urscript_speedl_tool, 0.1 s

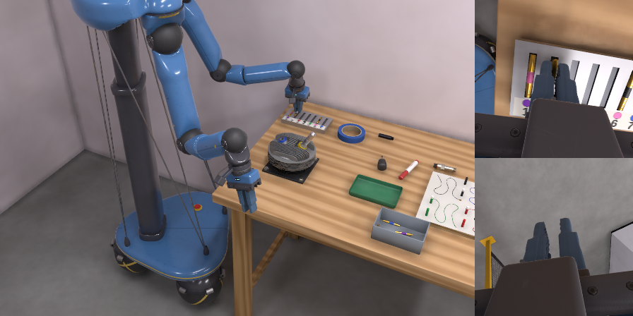R 18 1077 1160, 19 94 -28, 80 -31 -51, 16. L 245 1193 1916, 12 97 23, 88 0 -48, 7. Base. Camera 2039, -1 61 79, 100 2 0

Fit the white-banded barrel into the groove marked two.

speedl(in_tool([0.000, 0.000, 0.000, 0.00, 0.00, 0.00]), a=5) # right
rq_move(212) # right
speedl(in_tool([-0.013, 0.004, 0.030, 0.00, 0.00, 0.00]), a=5) # left
rq_move(254) # left
set_base([0.000, 0.000, 0.00])
